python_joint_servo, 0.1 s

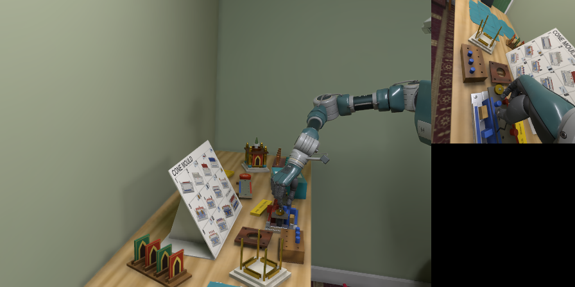R joints 77 32 -101 94 -129 43 -136, 575 11 93, 0 0 -100, 82 58 0, 11, tips 15 29 125, 15 65 125, 6 43 74, -10 40 66, -21 39 60. Torso joints 761. Base. Camera 878 1292 617, -4 -97 -24, -100 3 3
arm.servo_j([1.341, 0.554, -1.770, 1.636, -2.251, 0.746, -2.368])
arm.gripper.move(0.011)
arm.move_thumb(0.015, 0.029, 0.125)
arm.move_index(0.015, 0.065, 0.125)
arm.move_middle(0.006, 0.043, 0.074)
arm.move_ring(-0.010, 0.040, 0.066)
arm.move_little(-0.021, 0.039, 0.060)
torso.move(0.761)
base.move(0.000, 0.000, 0.000)

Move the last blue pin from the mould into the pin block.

arm.servo_j([1.322, 0.548, -1.774, 1.619, -2.271, 0.731, -2.364])
arm.gripper.move(0.004)
arm.move_thumb(0.015, 0.035, 0.125)
arm.move_index(0.015, 0.061, 0.125)
arm.move_middle(0.006, 0.044, 0.073)
arm.move_ring(-0.010, 0.040, 0.065)
arm.move_little(-0.021, 0.039, 0.059)
